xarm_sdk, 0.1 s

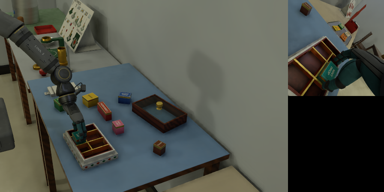R 391 -206 66, 0 0 -100, 6 -100 0, 61, tips 13 3 105, 20 76 105, 6 76 105. Base. Camera 153 -1139 771, 41 76 -50, 89 -46 3
arm.set_servo_cartesian([391.2, -205.6, 65.6, -179.8, 0.1, 3.7])
arm.set_gripper_position(643)
arm.move_thumb(12.9, 2.6, 104.6)
arm.move_index(20.5, 76.0, 105.3)
arm.move_middle(5.8, 76.3, 105.4)
base.move(0.0, 0.0, 0.0)

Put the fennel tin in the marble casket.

arm.set_servo_cartesian([417.0, -183.9, 94.4, -179.9, 0.1, 4.2])
arm.set_gripper_position(676)
arm.move_thumb(12.9, 1.0, 104.6)
arm.move_index(20.5, 77.7, 105.3)
arm.move_middle(5.8, 77.9, 105.4)
base.move(0.1, 0.2, 0.0)
